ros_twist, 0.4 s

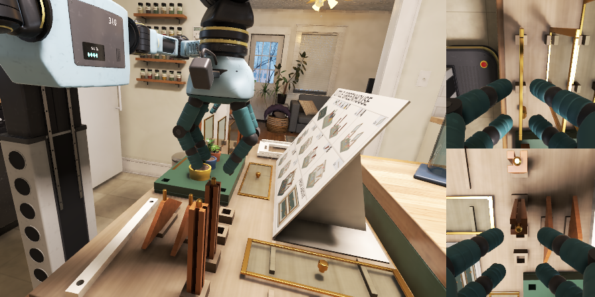R 520 -291 182, 0 0 -100, -100 1 0, 28, tips 18 -22 131, 19 22 131, -19 22 131, -19 -22 131. L 344 285 160, 3 0 -100, 100 0 3, 14, tips 19 15 131, 19 -15 131, -19 -15 131, -19 15 131. Base. Camera 591 -596 295, -19 93 -30, 97 22 7

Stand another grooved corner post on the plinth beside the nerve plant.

right_twist: {linear: {x: 0.006, y: 0.006, z: -0.083}, angular: {x: 0.00, y: 0.00, z: 0.02}}
right_gripper: {position: 0.028}
right_thumb: {thumb_x: 0.000, thumb_y: 0.000, thumb_z: 0.000}
right_index: {index_x: 0.000, index_y: 0.000, index_z: 0.000}
right_middle: {middle_x: 0.000, middle_y: 0.000, middle_z: 0.000}
right_ring: {ring_x: 0.000, ring_y: 0.000, ring_z: 0.000}
left_twist: {linear: {x: 0.000, y: 0.000, z: 0.000}, angular: {x: 0.00, y: 0.00, z: 0.00}}
left_gripper: {position: 0.015}
left_thumb: {thumb_x: 0.000, thumb_y: 0.000, thumb_z: 0.000}
left_index: {index_x: 0.000, index_y: 0.000, index_z: 0.000}
left_middle: {middle_x: 0.000, middle_y: 0.000, middle_z: 0.000}
left_ring: {ring_x: 0.000, ring_y: 0.000, ring_z: 0.000}
cmd_vel: {linear: {x: 0.000, y: 0.000}, angular: {z: 0.000}}
